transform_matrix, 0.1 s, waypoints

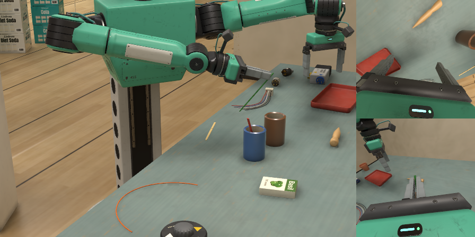R 641 176 224, 29 92 -27, 95 -30 -1, 5. L 559 425 183, 0 0 -100, 0 -100 0, 110. Camera 2078 -621 738, -87 32 -37, 35 94 -2
right matrix: 0.088 0.953 0.291 0.641 0.256 -0.304 0.918 0.176 0.963 -0.006 -0.271 0.224; gripper: 0.005
left matrix: 1.000 0.000 -0.003 0.559 0.000 -1.000 -0.001 0.425 -0.003 0.001 -1.000 0.183; gripper: 0.110

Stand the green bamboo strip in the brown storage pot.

right matrix: 0.056 0.935 0.351 0.642 0.141 -0.355 0.924 0.192 0.988 -0.002 -0.151 0.235; gripper: 0.000
left matrix: 1.000 0.000 -0.001 0.558 0.000 -1.000 -0.001 0.425 -0.001 0.001 -1.000 0.183
